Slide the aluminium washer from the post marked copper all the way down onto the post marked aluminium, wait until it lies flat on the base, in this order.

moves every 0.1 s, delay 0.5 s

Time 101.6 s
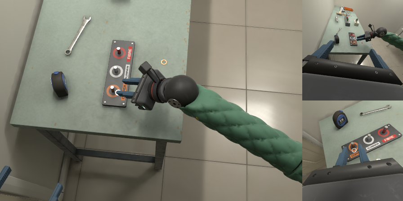C569 R475718343424557531537500593032e625699261 L436669270529530591595501469110e483687117

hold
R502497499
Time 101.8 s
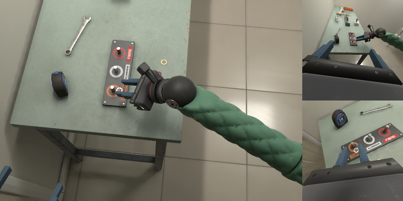C569 R475719343424557531537500593032e624699261 L436668270529530591595501469110e483687117

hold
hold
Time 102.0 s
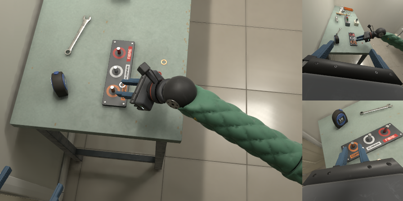C569 R475719343424557531537500593032e624699261 L436668270529530591595501470110e483687117

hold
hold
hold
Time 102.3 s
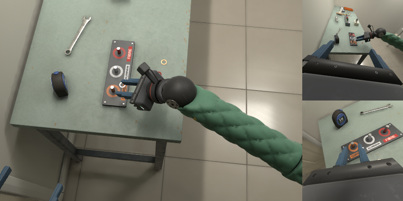C569 R475719343424557531537500593032e624699261 L436669270529530591595501470110e483687117

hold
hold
